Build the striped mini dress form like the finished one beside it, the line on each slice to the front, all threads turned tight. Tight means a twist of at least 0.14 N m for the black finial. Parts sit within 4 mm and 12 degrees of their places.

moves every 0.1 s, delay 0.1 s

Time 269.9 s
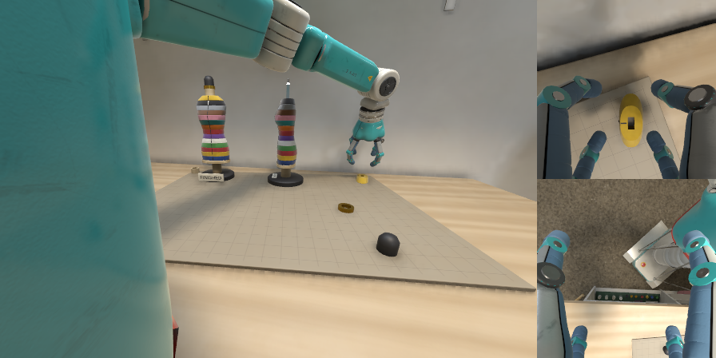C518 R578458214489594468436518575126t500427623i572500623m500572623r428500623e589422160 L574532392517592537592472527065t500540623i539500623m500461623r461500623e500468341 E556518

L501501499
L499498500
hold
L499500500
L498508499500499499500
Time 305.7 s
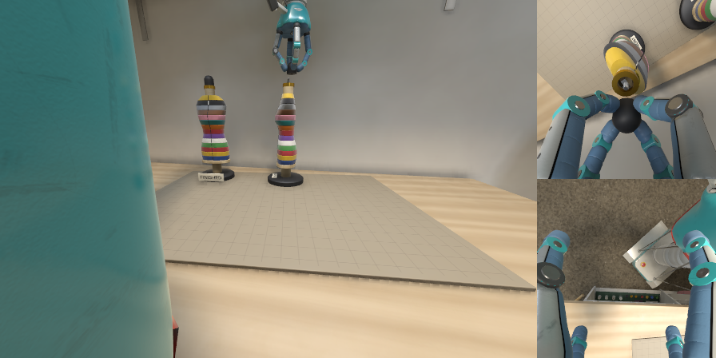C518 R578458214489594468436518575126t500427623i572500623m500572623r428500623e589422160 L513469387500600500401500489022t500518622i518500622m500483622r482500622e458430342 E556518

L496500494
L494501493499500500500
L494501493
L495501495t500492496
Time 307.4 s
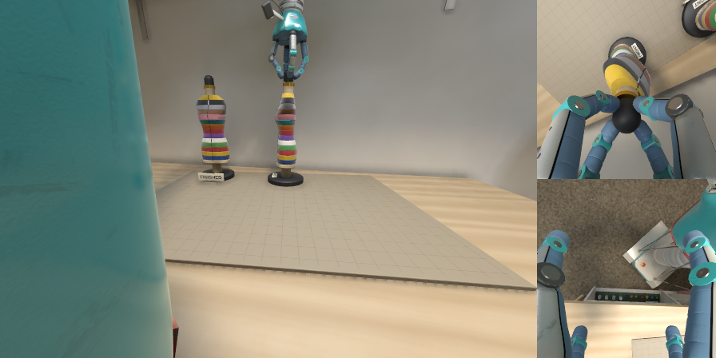C518 R578457214489594468436518575126t500427623i572500623m500572623r428500623e589422160 L510474384500600499401500489022t500518622i518500622m500482622r482500622e452431343 E556518

L499498499501545500500
L499499499501552500500
L499499499500552500500
L499499499500553500500
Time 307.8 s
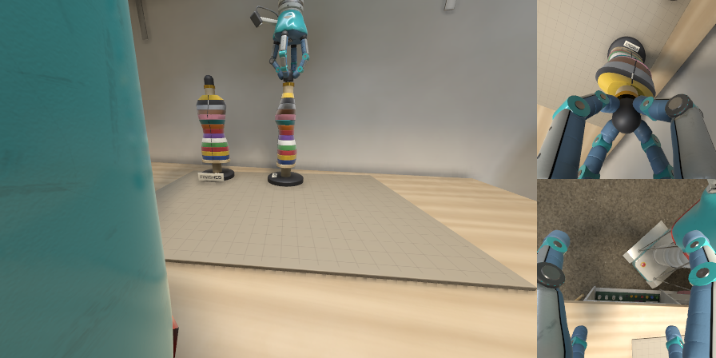C518 R578457214489594468436518575126t500427623i572500623m500572623r428500623e589422160 L510474384500600500413500549022t500518622i518500622m500482622r482500622e451433344 E556518

L499499500500553499500
L499498500500553499500e499502501
L499499499500553500500
L499499499500553500500
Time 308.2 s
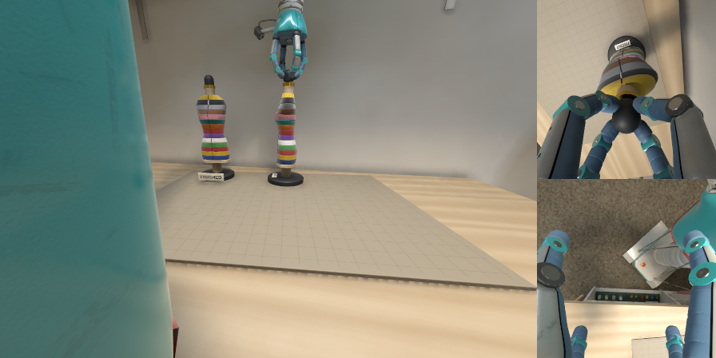C518 R578457214489594468436518575126t500427623i572500623m500572623r428500623e589422160 L510474384500600500475500597022t500518622i518500622m500482622r482500622e451435345 E556518

L499498500500553500500
L499498500500553500500
L499499499500552499500e499501501
L499499499500552499500
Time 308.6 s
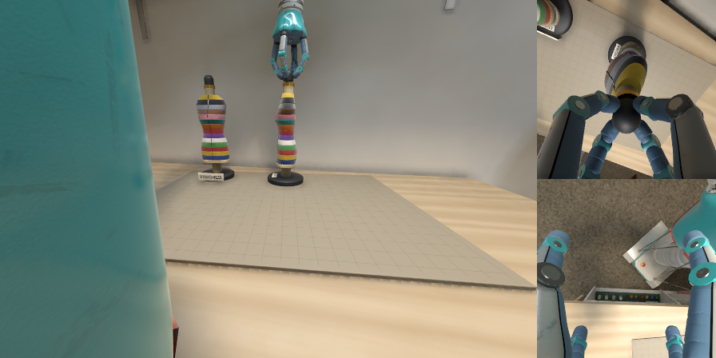C518 R578457214489594468436518575126t500427623i572500623m500572623r428500623e589422160 L510474384500600500552500585022t500518622i518500622m500482622r482500622e451437346 E556518

L499498499500553500500
L499498499500553500500
L499499499500553499500
L499499499500553499500
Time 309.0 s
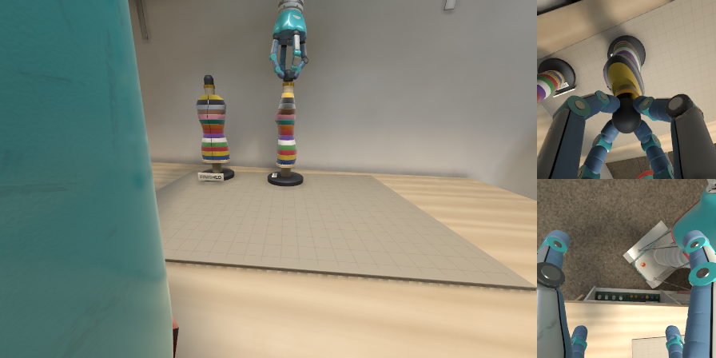C518 R578457214489594468436518575126t500427623i572500623m500572623r428500623e589422160 L510474384500600500597500523022t500518622i518500622m500482622r482500622e451438347 E556518

L499498499500553500500e501501501
L499498500500553500500
L499498499500553500500
L499498499500553499500
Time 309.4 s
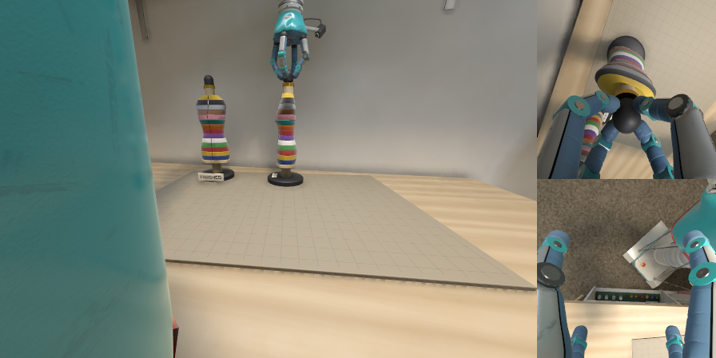C518 R578458214489594468436518575126t500427623i572500623m500572623r428500623e589422160 L510474384500600500584500446022t500518622i518500622m500482622r482500622e451439348 E556518

L499499499500552499500e500501501
L499499499500553500500
L499498499500553500500
L499498499500553500500
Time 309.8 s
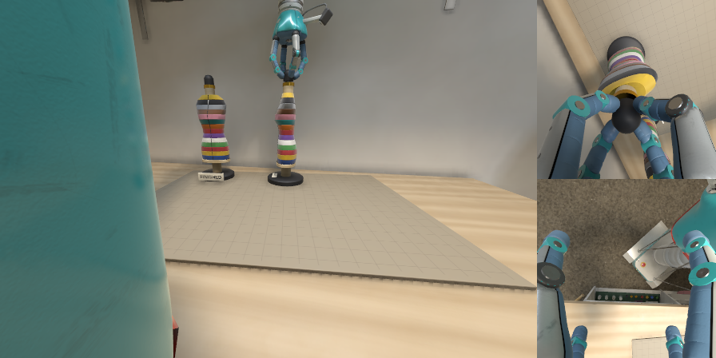C518 R578457214489594468436518575126t500427623i572500623m500572623r428500623e589422160 L510474384500600500520500402022t500518622i518500622m500482622r482500622e451440348 E556518

L499499499500553500500
L499498499500553500500e501500501
L499498499500549500500
L499499499500530500500
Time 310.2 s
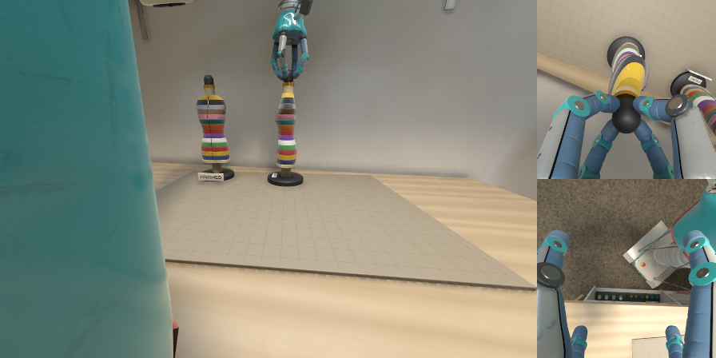C518 R578457214489594468436518575126t500427623i572500623m500572623r428500623e589422160 L510474384500600500444500417022t500518622i518500622m500482622r482500622e451442349 E556518

L499499499500511500500
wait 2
Lt500495498i492500497m500509497r508500497
Lt500498499i497500499m500503499r503500499
Lt500501500i501500500m500499500r499500500
Lt500502500i502500500m500498500r498500500
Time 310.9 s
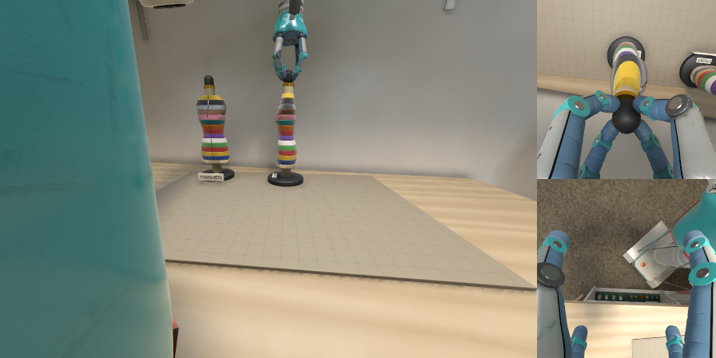C518 R578458214489594468436518575126t500427623i572500623m500572623r428500623e589422160 L510474384500600500430500428024t500519622i519500622m500481623r481500623e451442349 E556518

Lt500503500i503500500m500497500r497500500
Lt500503500i503500500
Lt500502500
L499498500t500502500i502500500m500498500r498500500
L499498500500496500500i502500500m500497500r497500500
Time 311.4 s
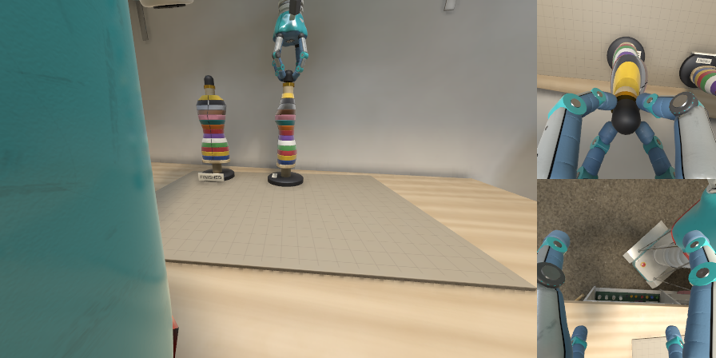C518 R578458214489594468436518575126t500427623i572500623m500572623r428500623e589422160 L510475384500600500430500428030t500522622i522500622m500478623r479500623e451442349 E556518

L500497500500478500500t500502501i502500501
L500497499500458500500
L499498499500449500500r499500501
L499498500500447500500i501500500e499495497
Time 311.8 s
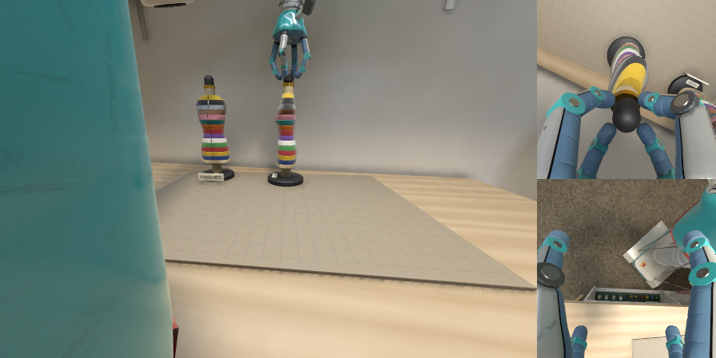C518 R578458214489594468436518575126t500427623i572500623m500572623r428500623e589422160 L510474384500600500467500406035t500524623i524500623m500476623r476500623e451442349 E556518

L499498500500447500500
L499498499500447500500
L499499499500447500500
L499499500500447500500
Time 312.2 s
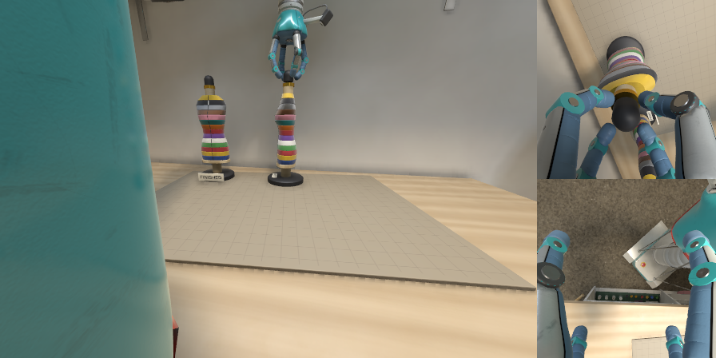C518 R578458214489594468436518575126t500427623i572500623m500572623r428500623e589422160 L510474384500600500545500411035t500524623i525500623m500476623r475500623e451440348 E556518

L500499499500447500500e500496498
L500498499500446500500
L499498499501446500500
L499499500500447501500
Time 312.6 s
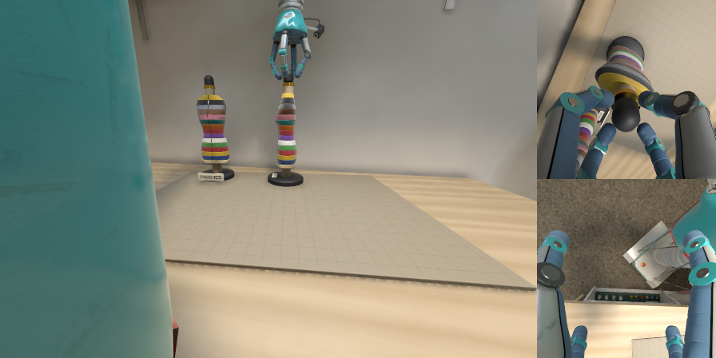C518 R578457214489594468436518575126t500427623i572500623m500572623r428500623e589422160 L510474384500600500598500481035t500524623i525500623m500476623r475500623e451439347 E556518

L499499500500447500500
L500499499500447500500e500495497
L499498499500447500500
L499498499500447500500
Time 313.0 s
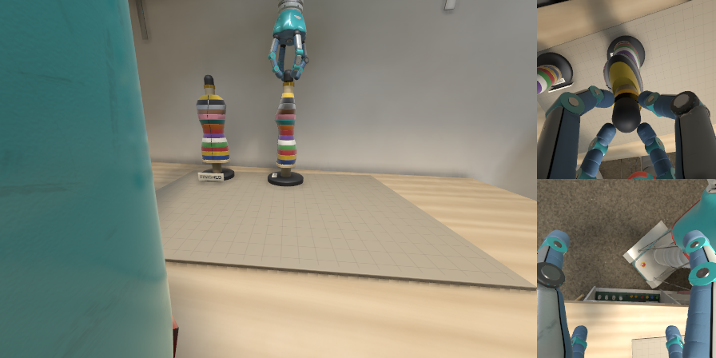C518 R578457214489594468436518575126t500427623i572500623m500572623r428500623e589422160 L510474384500600500587500549035t500524623i525500623m500476623r475500623e451438347 E556518

L499499500500446501500
L499499500500446501500
L500498499500447500500e500494497
L499498499500447500500
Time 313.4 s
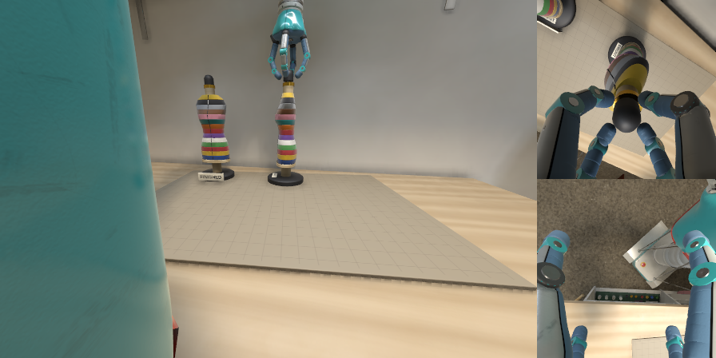C518 R578457214489594468436518575126t500427623i572500623m500572623r428500623e589422160 L510474384500600500525500597035t500524623i525500623m500476623r475500623e451437346 E556518

L499498499500447500500
L499499500500447500500
L500499500500447501500
L499499500500446501500e502494496
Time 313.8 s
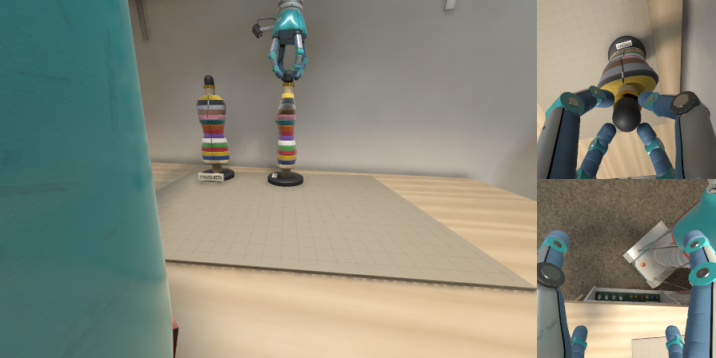C518 R578458214489594468436518575126t500427623i572500623m500572623r428500623e589422160 L510474384500600500448500585035t500524623i525500623m500476623r475500623e451435345 E556518

L499499499500447500500
L499498499500450500500
L499498500500469500500
L500499500500489500500
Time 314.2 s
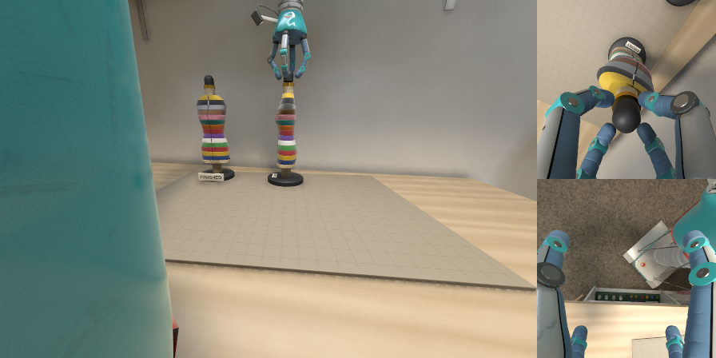C518 R578457214489594468436518575126t500427623i572500623m500572623r428500623e589422160 L510474384500600500403500525035t500524623i525500623m500476623r475500623e451433344 E556518

hold
hold
Lt500496500i496500500m500503500r505500499
Lt500495500i495500500m500504500r506500499
Lt500495500i495500500r505500500
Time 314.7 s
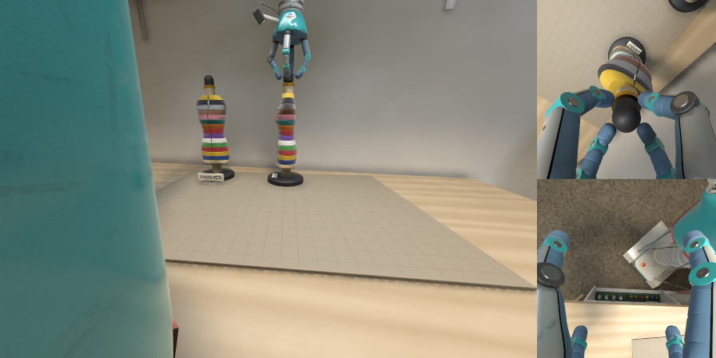C518 R578457214489594468436518575126t500427623i572500623m500572623r428500623e589422160 L510474384500600500403500523034t500523623i524500623m500476623r476500623e452433344 E556518

Lt500497500i495500500m500504500r504500500
Lt500498499i497500499m500503499r502500499
L499498499t500495498i492500497m500507498r507500497
L499498499500504500500t500494497i491500496m500508497r509500496
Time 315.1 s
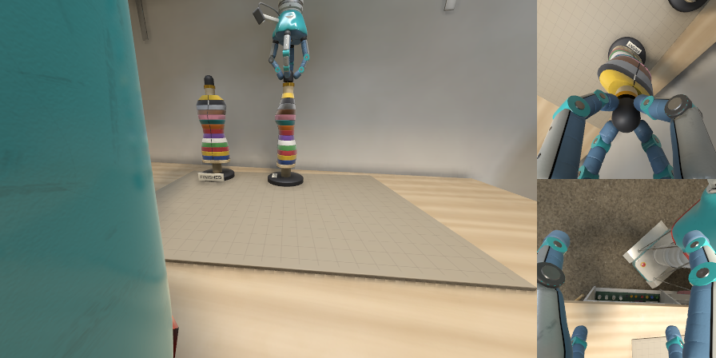C518 R578457214489594468436518575126t500427623i572500623m500572623r428500623e589422160 L510474384500600500403500523025t500519623i519500623m500480623r481500623e452433344 E556518

L499498499500523500500
L499499499500543500500m500508496r509500496
L499499499500551499500i492500496
L499499499500553499500t500494498
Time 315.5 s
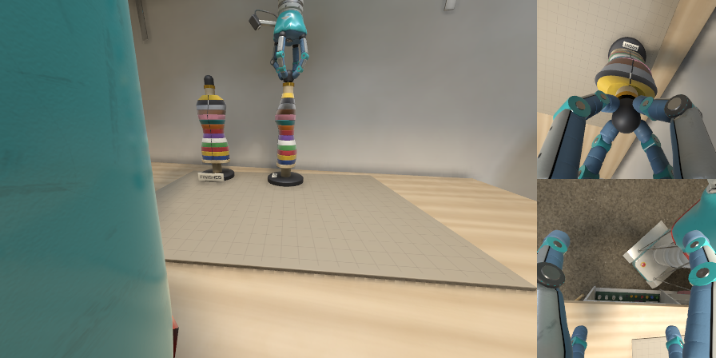C518 R578457214489594468436518575126t500427623i572500623m500572623r428500623e589422160 L510474384500600500422500562023t500518622i518500623m500482622r482500622e451434344 E556518

L499499499500553500500i492500496r509500496e499501500
L499499499501553500500t500494497
L499498499500554499500t500493497i491500496m500509496r510500495
L499499499500554499500t500492496i489500495m500510496r511500495
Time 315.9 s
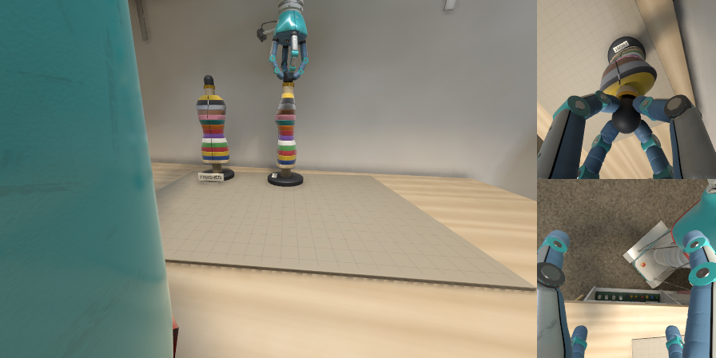C518 R578458214489594468436518575126t500427623i572500623m500572623r428500623e589422160 L510474384500600500501500600022t500518622i518500622m500482622r482500622e451436346 E556518

L499499499500553500500
L499498499500553500500
L499498499500553500500e500502501
L499498499500553500500
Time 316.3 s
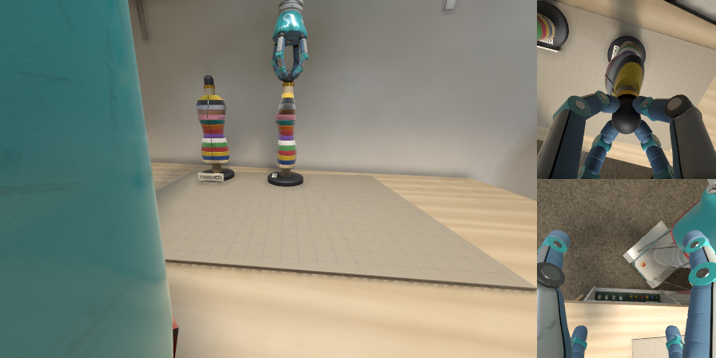C518 R578458214489594468436518575126t500427623i572500623m500572623r428500623e589422160 L510475384500600500565500576022t500517622i518500622m500482622r482500622e451437346 E556518

L499498499500554500500
L499498499500554499500
L499498499500553499500e499501501
L499498499500553499500
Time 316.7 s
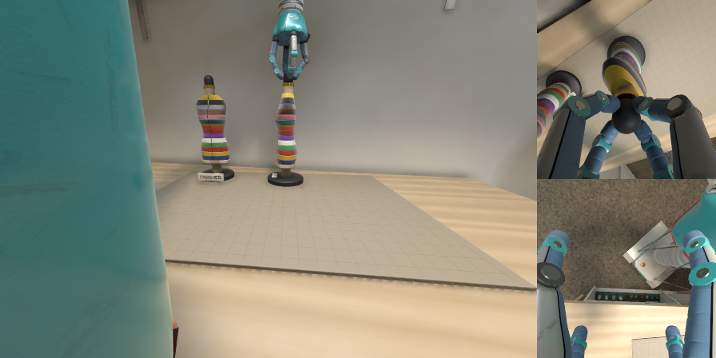C518 R578458214489594468436518575126t500427623i572500623m500572623r428500623e589422160 L510475384500600500600500505022t500517622i518500622m500482622r482500622e451439347 E556518

L499498499500553500500
L499498499500554500500
L499498499500554500500
L499498500500553499500e500501500
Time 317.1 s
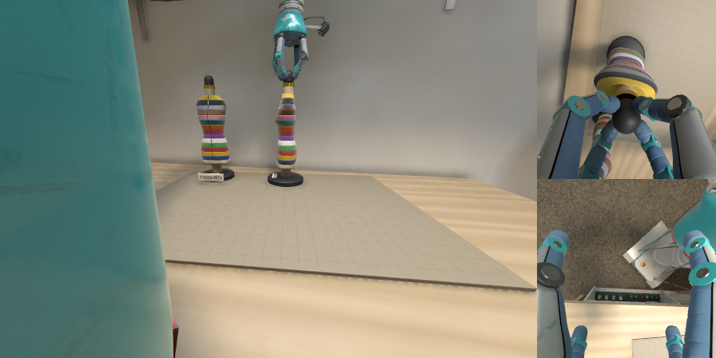C518 R578458214489594468436518575126t500427623i572500623m500572623r428500623e589422160 L510475384500600500573500432022t500517622i518500622m500482622r482500622e451440348 E556518

L499498500500553499500
L499498499500553500500
L499499500500554500500
L499498500500554500500
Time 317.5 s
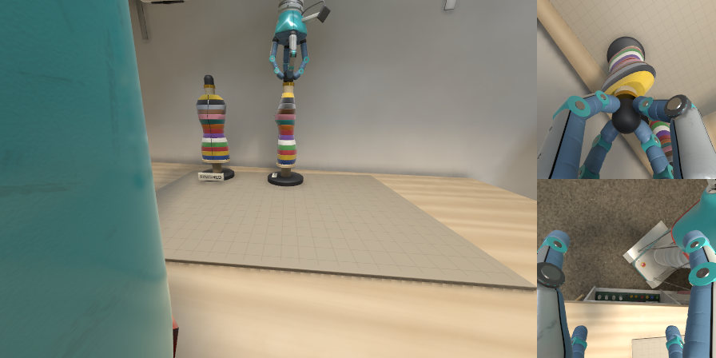C518 R578457214489594468436518575126t500427623i572500623m500572623r428500623e589422160 L510474384500600500501500400022t500517622i518500622m500482622r482500622e451441348 E556518

L499498499500553500500e500500500
L499498500500549500500
L499498499500531500500
hold
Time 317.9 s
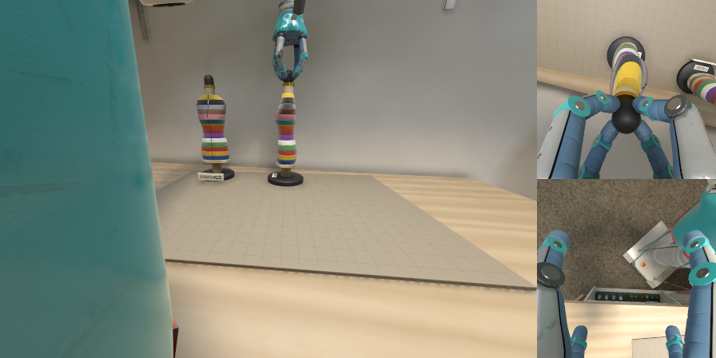C518 R578457214489594468436518575126t500427623i572500623m500572623r428500623e589422160 L510474384500600500434500425022t500517622i518500622m500482622r482500622e451442349 E556518

hold
L499498500500500500500
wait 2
Lt500494498i492501497m499508497r508501497
Lt500498499i497500499m500503499r503500499
Lt500501500i501500500m500499500r499500500
Lt500502500i502500500m500498500r498500500
Lt500503500i503500500m500497500r497500500
Lt500503500i503500500m500497500r497500500
Lm500498500
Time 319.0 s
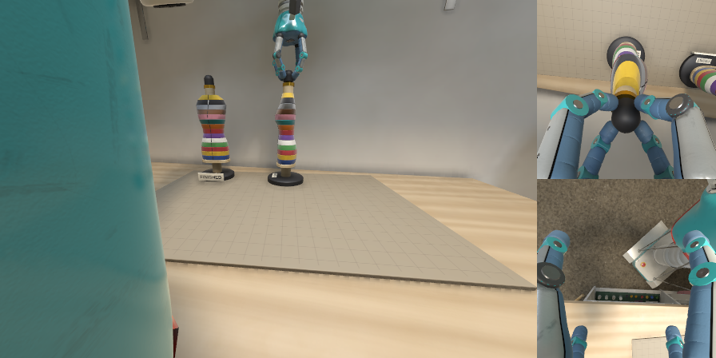C518 R578457214489594468436518575126t500427623i572500623m500572623r428500623e589422160 L510474384500600500431500428028t500521623i521500623m500479622r480500622e451442349 E556518

L500499499t500502500i502500500m500498500r497500500
L500499499500496500500t500502500i502500500m500498500
L499498499500478500500t500502500
L499497499500458500500i502500500
L499497499500449500500m500499501r499500501
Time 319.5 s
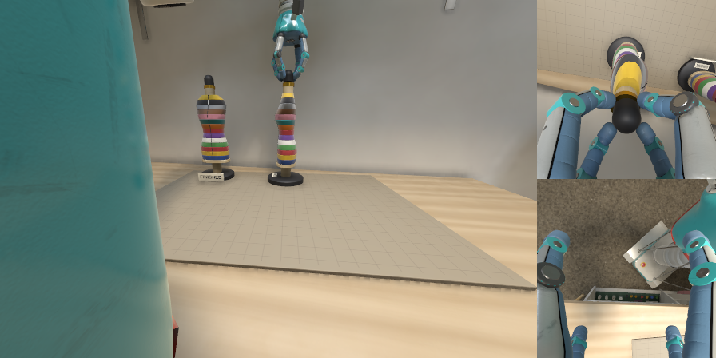C518 R578457214489594468436518575126t500427623i572500623m500572623r428500623e589422160 L510474384499600500441500419033t500524623i523500623m500477622r477500623e451442349 E556518

L500498500500447500500e500496498
L500499500500447500500
L499498499500446500500
L499499499500447500500
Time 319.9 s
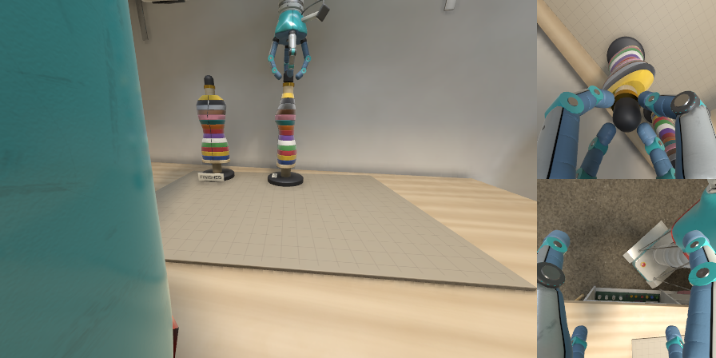C518 R578458214489594468436518575126t500427623i572500623m500572623r428500623e589422160 L510474384500600500516500401035t500524623i525500623m500475623r475500623e451441348 E556518

L499499500500447500500
L499498500500447500500e499495497
L499498499501446500500
L499498499501446501500
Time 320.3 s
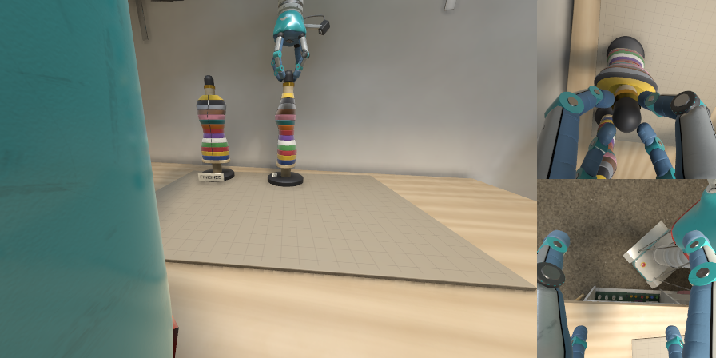C518 R578458214489594468436518575126t500427623i572500623m500572623r428500623e589422160 L510474384500600499582499443035t500524623i525500623m500475623r475500623e451440348 E556518

L499499500500447500500
L500499500500447500500
L499499499500447500500e500495498
L499498499500447500500
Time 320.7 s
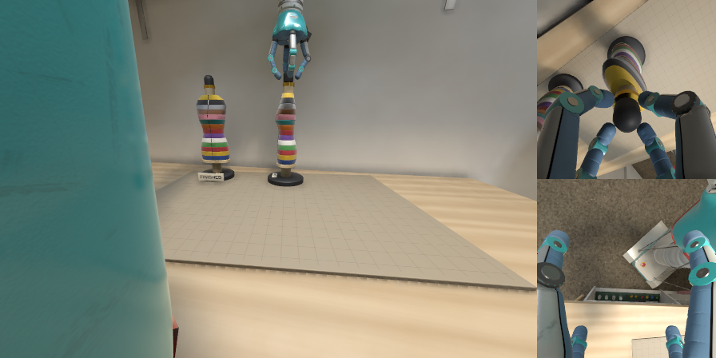C518 R578457214489594468436518575126t500427623i572500623m500572623r428500623e589422160 L510474384500600500598500520035t500524623i525500623m500475623r475500623e451439347 E556518

L499498499500447500500
L499499499500446500500
L500499500500447500500
L500498500500447500500e502494497
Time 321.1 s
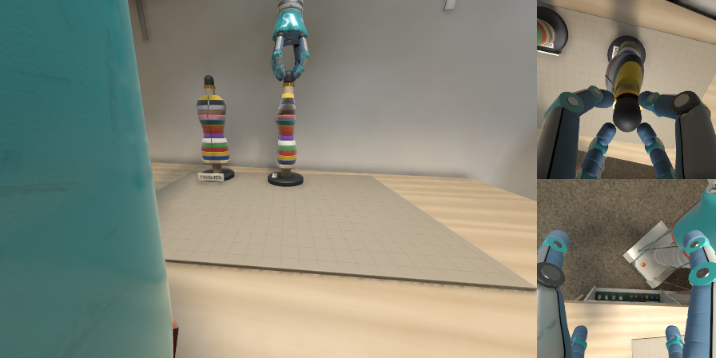C518 R578458214489594468436518575126t500427623i572500623m500572623r428500623e589422160 L510474384500600500553500585035t500524623i525500623m500475623r475500623e450437346 E556518

L499498499500446501500
L499498499500447501500
L499499500500447500500
L499499500500447500500
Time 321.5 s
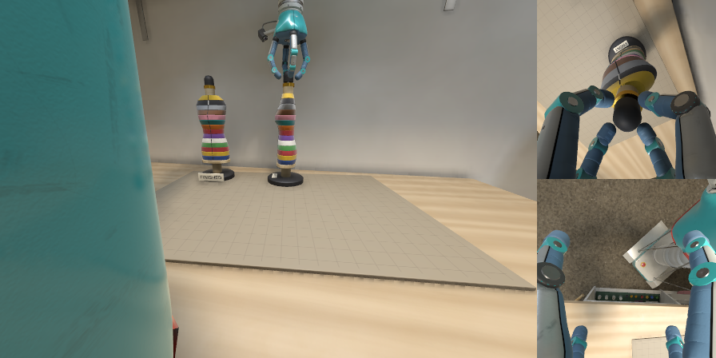C518 R578458214489594468436518575126t500427623i572500623m500572623r428500623e589422160 L510474384500600500466500594035t500524623i525500623m500475623r475500623e451435345 E556518

L499499499500447500500e501495497
L500498499500446500500
L500498499500450500500
L499499500500469500500
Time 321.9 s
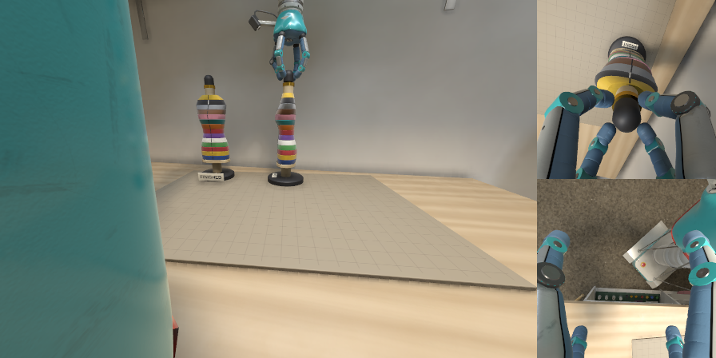C518 R578457214489594468436518575126t500427623i572500623m500572623r428500623e589422160 L510474384500600500413500549035t500524623i525500623m500475623r475500623e451433344 E556518

hold
hold
L499498499500500500500
hold
Lt500497501i497500501m500505500r505500500
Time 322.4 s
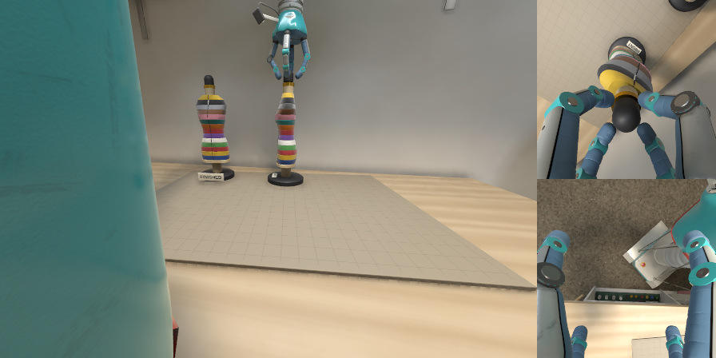C518 R578457214489594468436518575126t500427623i572500623m500572623r428500623e589422160 L510474384500600500403500523035t500524623i525500623m500475623r475500623e451433344 E556518

Lt500496501i496500501r506500500
Lt500495500i495500500m500506500r506500500
Lt500497499m500502499r502500499
Lt500495498i493500497m500507497r507500497
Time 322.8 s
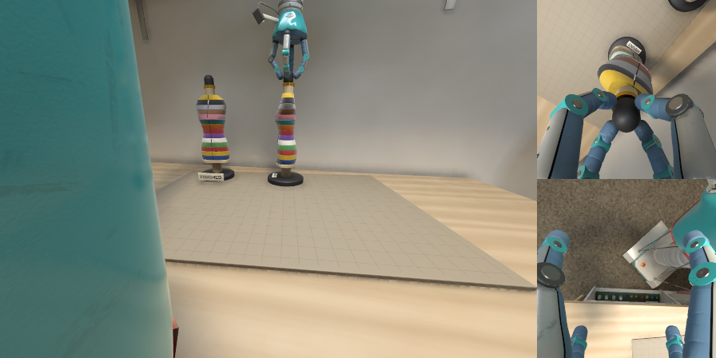C518 R578457214489594468436518575126t500427623i572500623m500572623r428500623e589422160 L510474384500600500403500524026t500520623i521500623m500480624r480500624e451433344 E556518

Lt500493497i490500495m500511495r511500495
L499499499500504500500i492500497m500510496r510500496
L499499499500522500500t500495498
L499499499500542500500
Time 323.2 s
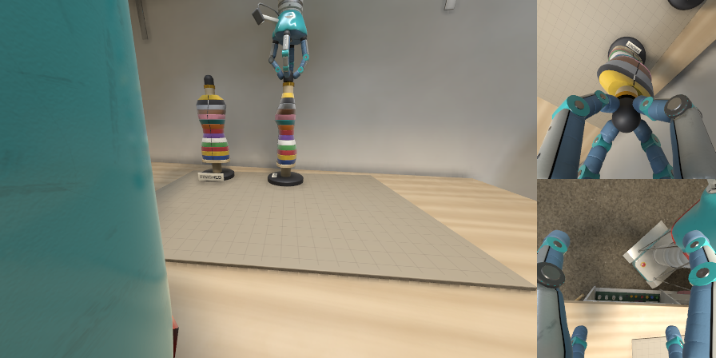C518 R578457214489594468436518575126t500427623i572500623m500572623r428500623e589422160 L510474384500600500405500530022t500518622i518500622m500482623r482500623e451433344 E556518

L499499499500552500500e499503502
L499500499500553500500t500494498i492500497m500510496r510500496
L499500499500553499500t500493497i491500496m500511495r512500495
L499499499500553499500t500492496i490500495m500512494r513500494
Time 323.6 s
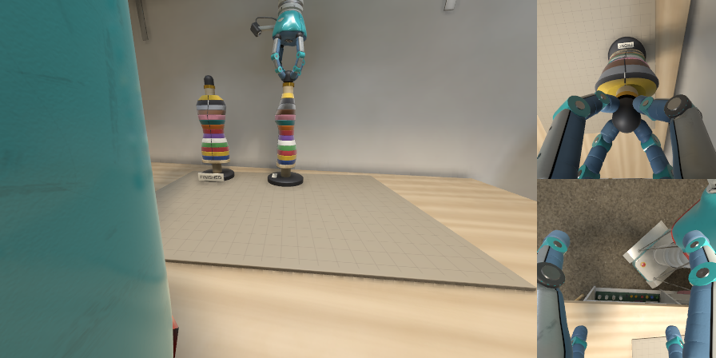C518 R578458214489594468436518575126t500427623i572500623m500572623r428500623e589422160 L510474384500600500452500588022t500518623i518500622m500482622r482500623e451435345 E556518

L499499499500554500500e500502501
L499499499500554500500
L499499499500553500500m500512495
L499499499500553499500
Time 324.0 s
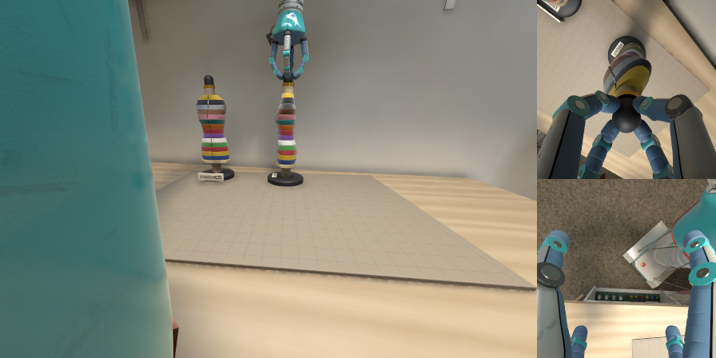C518 R578457214489594468436518575126t500427623i572500623m500572623r428500623e589422160 L510474384500600500530500595022t500518622i518500622m500482622r482500623e451436346 E556518

L499499499500554499500
L499499499500554500500e500501501
L499499499500553500500
L499499499500553500500
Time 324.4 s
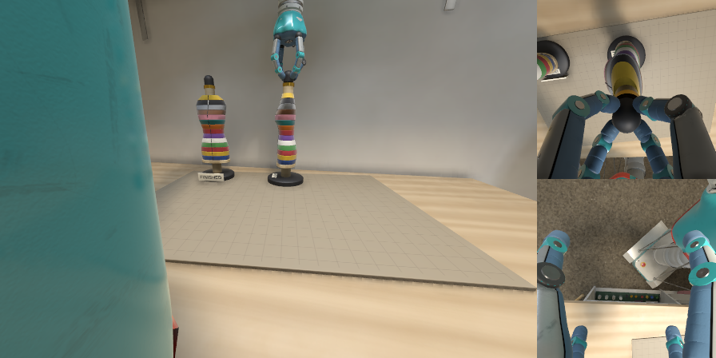C518 R578458214489594468436518575126t500427623i572500623m500572623r428500623e589422160 L510475384500600500590500544022t500518622i518500622m500482622r482500623e451438347 E556518

L499499500500553499500t500494498i492500497m500510496r510500496
L499499500500553499500t500493497i491500496m500511495r512500495
L499499499500553500500t500494497i492500497m500510495r510500495e500502500
L499499499500554500500t500495498i494500498m500508497r508500497
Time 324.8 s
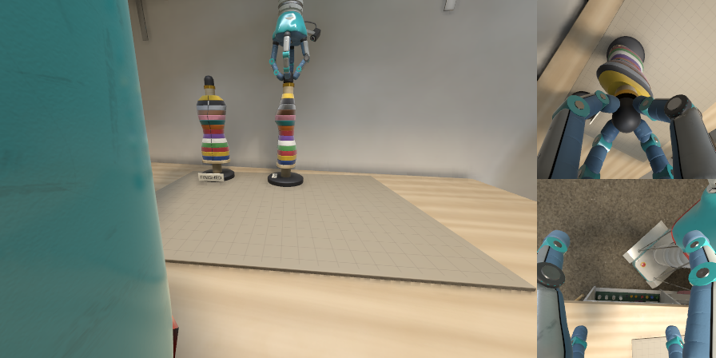C518 R578458214489594468436518575126t500427623i572500623m500572623r428500623e590422160 L510475384500600500594500466022t500518622i518500622m500482623r482500623e450440348 E556518

L499499500500554500500m500509496r509500496
L499499500500554499500t500494497i492500496m500511495r510500495
L499499499500553499500t500495498i494500498m500508497r508500497e499501501
L499499500500553500500
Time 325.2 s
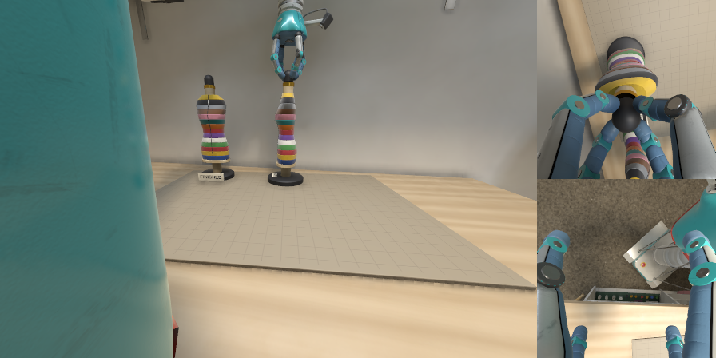C518 R578457214489594468436518575126t500427623i572500623m500572623r428500623e589422160 L510474384500600500540500408022t500518622i518500622m500482622r482500623e451441348 E556518

L499499500500554500500
L499500500500553500500r509500496
L499499499500553500500
L499499499500550500500t500494497i492500497m500510496r510500495e499500500
